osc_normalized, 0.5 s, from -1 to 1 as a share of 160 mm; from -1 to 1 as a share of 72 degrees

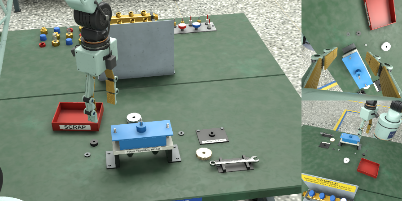R 194 -541 217, 1 -1 -100, 30 -95 1, 104. Base. Camera -879 233 1137, 60 -56 -57, -69 -72 -3

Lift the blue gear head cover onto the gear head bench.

[-0.497, -0.442, 0.043, -0.002, 0.001, -0.284, -0.18, 0.000, 0.000, 0.000]
